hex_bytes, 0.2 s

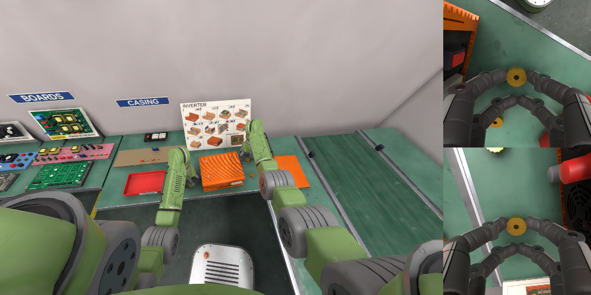R 159 752 512, 1 100 0, -100 1 2, 19, tips 19 -18 146, 18 17 147, -18 6 142, -18 -6 142. L -177 762 352, 0 100 0, -84 0 -55, 20, tips 18 17 147, 18 -19 147, -18 -6 144, -18 8 144. Base. Head 7 52. Camera 1602, 0 79 62, 100 0 0

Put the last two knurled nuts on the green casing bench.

8007F88917F48028D8F888008008008008008008008008008008008007FE804840800800800F62800800800800800800800800800800800800800800800800800
